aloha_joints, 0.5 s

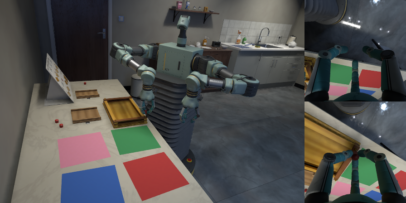R joints 98 7 -108 101 119 -86 57, 428 34 85, 0 0 -100, 50 87 0, 15, tips 0 -15 146, 14 8 145, -13 7 146. L joints 87 64 -87 128 124 -110 24, 380 297 117, 0 0 -100, -26 97 0, 42, tips 0 29 147, 25 -15 147, -25 -14 147. Torso joints 340. Base. Camera 1347 702 693, -75 -51 -43, -59 80 9
[1.511, 1.121, -1.525, 2.235, 2.163, -1.918, 0.422, 0.29, 0.000, 0.029, 0.147, 0.025, -0.015, 0.147, -0.025, -0.014, 0.147, 1.710, 0.130, -1.877, 1.771, 2.086, -1.493, 0.993, 0.10, 0.000, -0.015, 0.146, 0.014, 0.008, 0.145, -0.013, 0.007, 0.146, 0.340, 0.000, 0.000, 0.000]

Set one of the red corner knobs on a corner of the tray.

[1.511, 1.121, -1.525, 2.235, 2.163, -1.918, 0.422, 0.29, 0.000, 0.029, 0.147, 0.024, -0.015, 0.147, -0.025, -0.014, 0.147, 1.663, 0.125, -1.897, 1.759, 2.026, -1.470, 0.992, 0.01, 0.000, -0.015, 0.145, 0.013, 0.007, 0.145, -0.013, 0.007, 0.145, 0.340, 0.000, 0.000, 0.000]
